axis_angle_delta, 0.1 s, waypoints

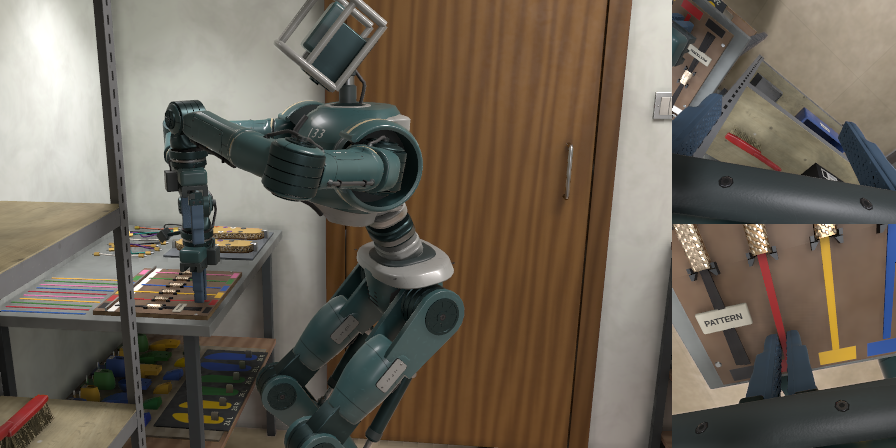R 366 -29 25, 0 0 -100, -45 -89 0, 7. L 401 162 231, 0 0 -100, 0 100 0, 110. Base. Camera 582 1465 582, -33 -91 -26, -94 34 0

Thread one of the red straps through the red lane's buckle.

right position: 0.0 0.1 0.0; gripper: 1.5
left position: 0.0 0.0 0.0
base: 0.0 -0.1 0.1
